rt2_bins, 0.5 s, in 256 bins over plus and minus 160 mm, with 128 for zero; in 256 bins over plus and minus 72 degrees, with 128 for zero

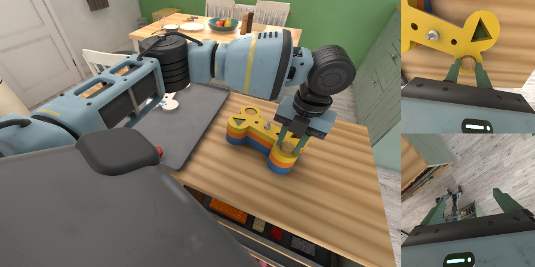R 383 -360 230, 1 0 -100, 0 -100 0, 110. L 543 122 97, 0 0 -100, 17 -99 0, 35. Base. Head 46 46. Camera 155 58 465, 49 50 -72, 72 -70 0

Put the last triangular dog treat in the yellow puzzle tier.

0 128 128 128 128 128 128 0 128 128 128 128 128 128 147 128 128 128 128 128
